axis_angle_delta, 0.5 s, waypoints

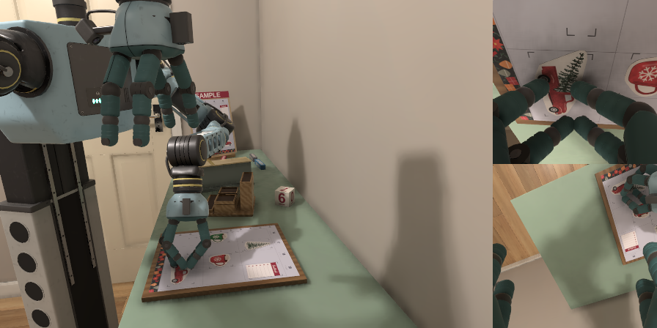R 400 -282 322, 0 0 -100, 0 100 0, 112, tips 19 -66 131, 19 66 131, -19 66 131, -19 -66 131. L 347 -135 33, 8 -37 -93, 93 36 -6, 17, tips 18 4 128, 19 -29 131, -19 -7 129, -19 6 129. Base. Camera 597 -616 367, -24 94 -26, 97 24 -3

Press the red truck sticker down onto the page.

right position: 0.0 0.0 0.0; rotation: -0.60 -0.78 -0.14 0.1
left position: -0.2 0.0 1.3; rotation: 0.35 -0.94 0.00 9.4; gripper: 2.0; thumb: 0.0 0.1 0.0; index: 0.0 -0.2 0.0; middle: 0.0 0.2 0.0; ring: 0.0 -0.2 0.0
base: 0.0 0.0 0.0
